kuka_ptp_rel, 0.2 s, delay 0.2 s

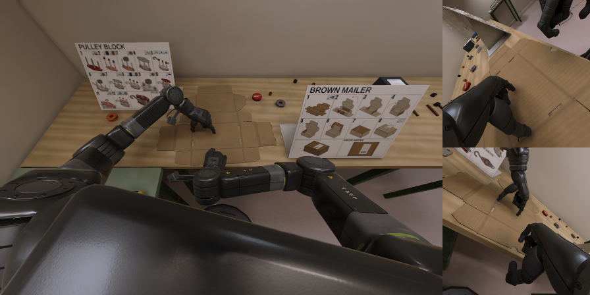R joints 50 0 -99 115 5 -109 95, 274 105 44, 12 1 -99, 98 13 12, 29, tips 16 17 107, 16 78 108, 6 44 75, -10 40 66, -22 39 60. L joints 36 40 -38 86 82 -74 -60, 455 199 15, 1 -1 -100, -14 99 -1, 62, tips 15 6 124, 14 -98 125, 6 -44 74, -10 -40 66, -21 -39 59. Torso joints 369. Base. Head 14 59. Camera 56 15 595, 49 12 -86, 24 -97 0

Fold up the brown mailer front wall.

R: GRIP(29.1)
L: PTP_REL {A1 0.00, A2 0.59, A3 0.14, A4 -0.45, A5 1.39, A6 -1.34, A7 -3.15}
L: GRIP(60.5)
